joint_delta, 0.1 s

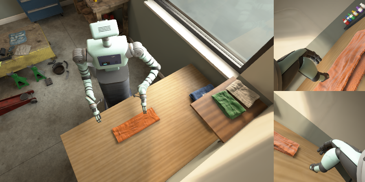R joints -1 6 -8 113 20 -38 18, 486 -164 98, 57 26 -78, 81 0 59, 42, tips 13 12 105, 18 67 105, 4 67 105. L joints 8 43 -34 117 -12 -57 86, 478 230 96, 59 0 -81, -81 0 -59, 42, tips 13 -12 104, 18 -67 105, 4 -67 105. Torso joints 303. Base. Camera 928 45 1342, -47 11 -88, 19 98 3

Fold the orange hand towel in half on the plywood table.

R501500500499500500500501t500500500i500500500m500500500 L501500500499501500500501t500500500i500500500 B486529431
